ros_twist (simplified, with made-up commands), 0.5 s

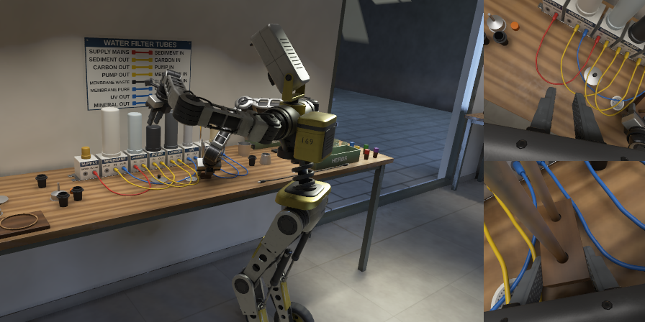R 475 -75 22, 48 -52 -70, -73 -68 0, 50. L 524 253 325, 48 -9 -87, -17 -98 0, 24. Base. Camera -551 1558 727, 43 -85 -31, -88 -47 7

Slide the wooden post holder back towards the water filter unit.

right_twist: {linear: {x: 0.052, y: -0.012, z: -0.001}, angular: {x: -0.01, y: 0.01, z: -0.30}}
right_gripper: {position: 0.044}
left_twist: {linear: {x: 0.000, y: 0.000, z: 0.000}, angular: {x: 0.00, y: 0.00, z: 0.00}}
left_gripper: {position: 0.024}
cmd_vel: {linear: {x: 0.000, y: 0.000}, angular: {z: 0.000}}
